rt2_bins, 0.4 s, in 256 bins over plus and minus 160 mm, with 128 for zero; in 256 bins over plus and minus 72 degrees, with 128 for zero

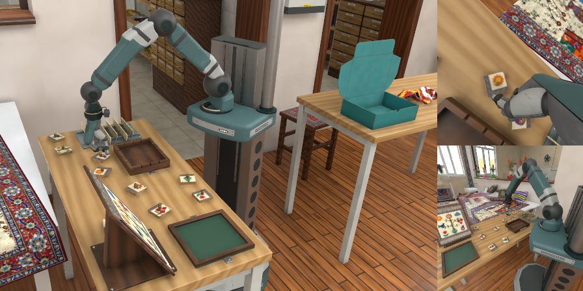R 468 -224 77, -53 28 -80, 70 -37 -60, 0, tips 51 52 114, 20 43 117, 5 41 112. Base. Camera 1428 935 864, -74 -49 -46, -58 82 5

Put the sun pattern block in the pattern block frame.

0 128 128 128 128 128 128 255 128 128 128 128 128 128 128 128 128 152 128 128
